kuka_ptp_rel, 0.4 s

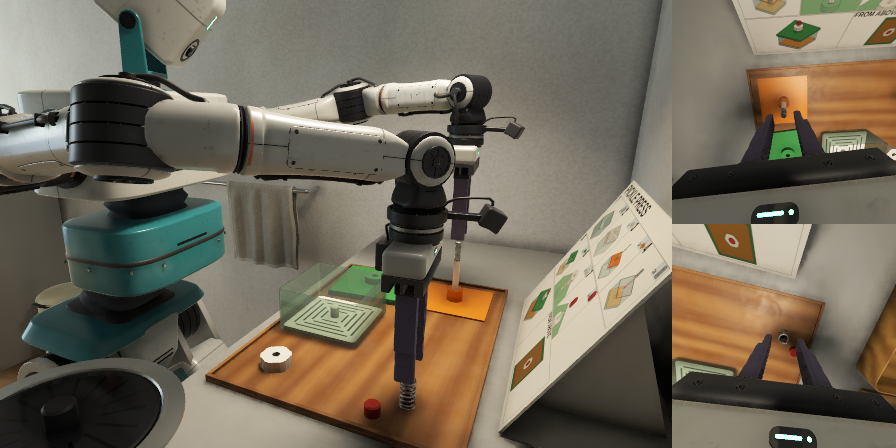R joints 98 18 -105 63 -77 83 -137, 578 -128 75, 0 0 -100, 0 -100 0, 45. L joints 105 27 -102 59 -76 92 -149, 595 227 157, 0 0 -100, 0 -100 0, 36. Torso joints 306. Base. Camera 672 -619 390, -36 90 -26, 93 37 0

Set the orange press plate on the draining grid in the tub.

R: PTP_REL {A1 0.00, A2 0.04, A3 0.00, A4 0.05, A5 -0.01, A6 -0.03, A7 0.01}
L: PTP_REL {A1 -4.10, A2 0.77, A3 -0.75, A4 1.78, A5 -1.91, A6 -4.45, A7 0.84}
